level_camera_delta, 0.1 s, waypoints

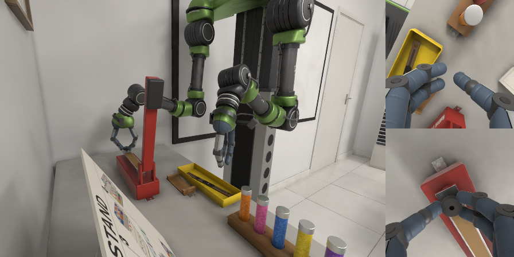R -288 274 783, 3 100 0, 98 -3 20, 17, tips 0 -17 144, 12 17 146, -12 18 146. L 88 209 498, 0 100 0, -45 0 -89, 9, tips 0 13 145, 12 -12 146, -12 -13 146. Base. Camera 1176, 1 23 97, 100 -2 0

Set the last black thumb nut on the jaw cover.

R500504501500528500485t500511496i500490496m500490496 L500500500500501500501t500500500i500500500m500500500 B500500500
